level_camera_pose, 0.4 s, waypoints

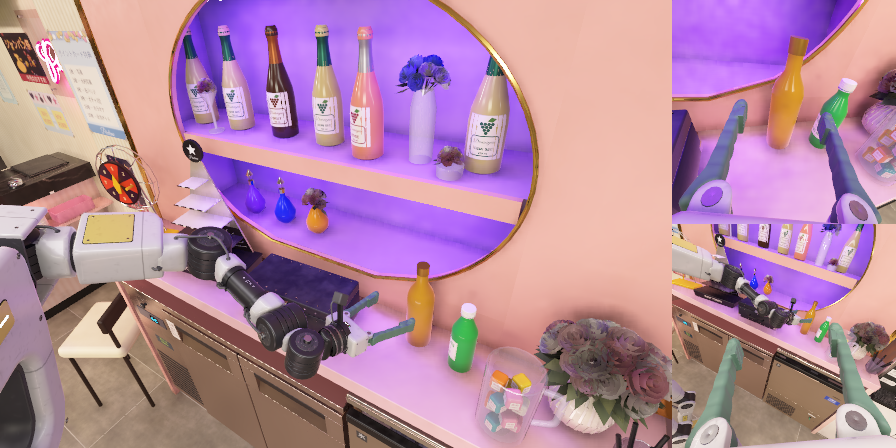R -186 430 99, 21 21 96, 92 -38 -12, 124. L 86 672 634, 77 21 61, 62 0 -78, 103. Camera 843, -4 55 84, 100 7 0
R454608275521521596592462488124 L521668409577521561562500422103

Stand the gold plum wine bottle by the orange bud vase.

R453607275521521596592462488124 L536673419577521560562500421103
